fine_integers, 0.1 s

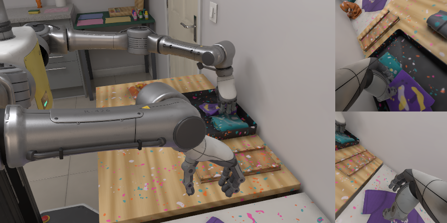R 514 -497 981, -8 1 -100, 100 0 -8, 59, tips 12 13 134, 25 88 135, 7 88 135, -11 89 131. L 766 41 848, 10 45 -89, -1 89 45, 11, tips 17 -38 134, 24 -65 135, 7 -65 135, -11 -64 131. Base. Camera 350 -932 1427, 17 85 -49, 98 -22 -4
51446,-49675,98112,-21712,-21803,834,5863,1249,1349,13405,2488,8828,13520,674,8835,13517,-1135,8864,13125,76566,4080,84805,237,29554,7058,1058,1653,-3815,13393,2448,-6472,13501,651,-6513,13512,-1091,-6421,13139,0,0,0

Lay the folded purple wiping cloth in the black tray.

51454,-49666,98114,-21710,-21801,834,5889,1261,1323,13405,2483,8774,13522,671,8852,13519,-1132,8809,13129,76550,3841,84883,234,29559,7053,1790,1609,-3355,13439,2449,-6734,13550,651,-6727,13560,-1091,-6791,13139,2,-2,-1
